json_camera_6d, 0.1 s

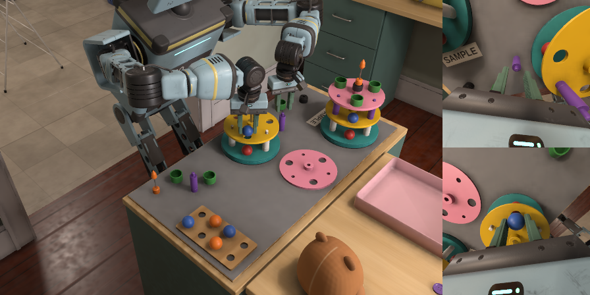R 83 -58 1451, 1 77 64, -100 2 -1, 35. L 214 -140 1575, 1 76 65, -96 19 -20, 32. Base. Camera 1022, -1 -76 -65
{"right": {"position": [0.083, -0.058, 1.451], "rotation": [0.027, 0.641, -0.767, -1.000, 0.024, -0.015], "gripper": 0.035}, "left": {"position": [0.214, -0.140, 1.575], "rotation": [0.277, 0.620, -0.734, -0.961, 0.189, -0.203], "gripper": 0.032}, "base": [0.000, 0.000, 0.000]}

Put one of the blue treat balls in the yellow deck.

{"right": {"position": [0.084, -0.051, 1.456], "rotation": [0.023, 0.646, -0.763, -1.000, 0.021, -0.012], "gripper": 0.032}, "left": {"position": [0.213, -0.139, 1.575], "rotation": [0.277, 0.620, -0.734, -0.961, 0.190, -0.202], "gripper": 0.032}, "base": [0.000, 0.000, 0.000]}
